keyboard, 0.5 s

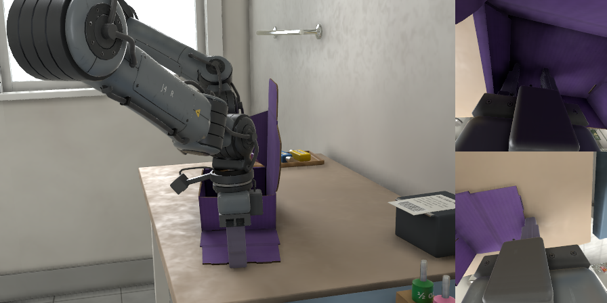R 6 369 857, 4 100 -2, 1 -2 -100, 0. L -6 367 1182, 7 100 0, 1 0 -100, 46. Base. Camera 1182, -1 21 98, 100 3 0

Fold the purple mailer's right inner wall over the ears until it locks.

R> r7 w6 L> a1 f1 s3
